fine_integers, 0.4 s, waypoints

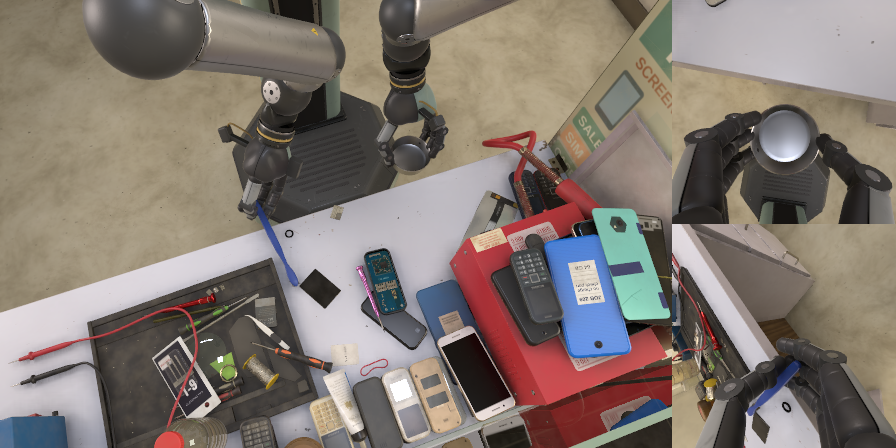R 417 -222 16, 37 -47 -80, -62 52 -59, 0, tips 0 -6 143, 23 1 144, 0 7 147, -23 1 145. L 386 98 -4, 35 3 -94, 10 -99 1, 71, tips 0 46 145, 23 -34 146, 0 -42 147, -23 -37 147. Camera 784 -180 772, -36 11 -93, 32 95 -1
41711,-22161,1627,-11474,26036,-9108,0,0,-591,14323,2303,127,14444,0,722,14696,-2303,83,14484,38607,9766,-389,-30740,-1558,-5613,7063,0,4627,14457,2303,-3361,14650,0,-4206,14695,-2303,-3653,14658

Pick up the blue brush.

40172,-21778,342,-10404,25604,-9740,0,0,-92,14124,2303,92,14427,0,68,14468,-2303,109,14391,38679,9680,-342,-30722,-1548,-5606,5602,0,3724,14477,2303,-3204,14631,0,-3127,14578,-2303,-3287,14629
